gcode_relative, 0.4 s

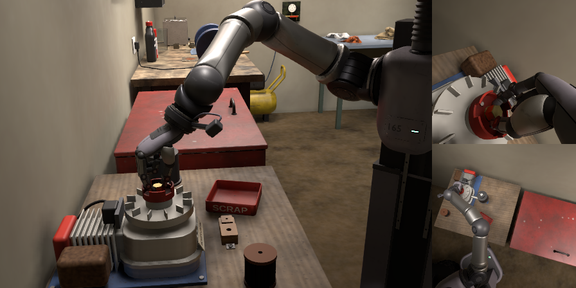R 620 -271 158, 0 0 -100, 83 -56 0, 3, tips 7 29 105, 20 50 105, 6 38 59, -8 35 51. Base. Camera 1072 286 502, -70 -63 -35, -66 75 -3

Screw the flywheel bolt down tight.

G91 G1 X0.0 Y0.0 Z0.0 A0.0 B0.0 C0.0 S0.0
M100 (thumb) 2.1 1.2 -2.0
M100 (index) -3.2 -0.7 0.0
